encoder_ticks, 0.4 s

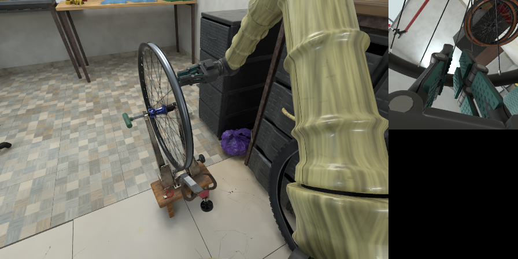R joints 136 19 -13 88 67 -102 16, 770 -289 721, -4 100 -5, -89 -6 -45, 14. Torso joints 174. Base. Head -25 40. Camera 127 -37 1032, 69 -33 -64, -43 -90 0
3597,2267,1900,3053,2809,888,2225,14,174,0,0,2048,1760,2501

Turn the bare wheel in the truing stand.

3604,2283,1939,3070,2797,925,2233,24,174,0,0,2048,1759,2501
